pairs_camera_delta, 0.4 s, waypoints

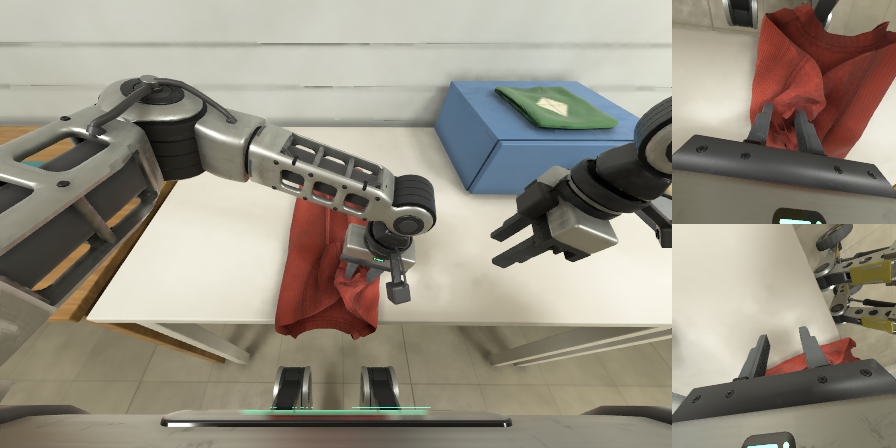R 267 37 359, -19 55 81, -36 73 -58, 42. L 48 98 446, -21 58 79, -97 -25 -7, 32. Base. Head 0 52. Camera 1216, 0 -62 -78

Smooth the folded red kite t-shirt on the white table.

L: position x=-10 y=-33 z=-40 rotation rx=-2.0 ry=+10.3 rz=-3.1 grip=-1 | base forward=+0 left=+0 turn_left=+0.0
